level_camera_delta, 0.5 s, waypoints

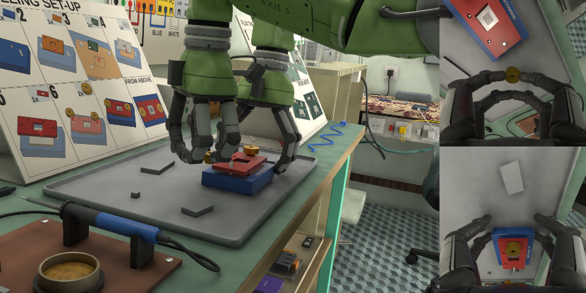R 76 197 719, -6 99 -12, 91 1 -41, 72, tips 18 -44 147, 18 44 146, -18 46 146, -18 -46 147. L -15 168 579, 0 100 0, 48 0 -88, 17, tips 17 16 130, 18 -17 130, -18 -6 131, -18 5 131. Base. Camera 222, 2 24 97, 100 -8 0

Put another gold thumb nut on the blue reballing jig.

R500500500500500500501t500500500i500500500m500488499r500514499 L539488524499426500485t501485491i500523486m500522484r500479484 B500500500
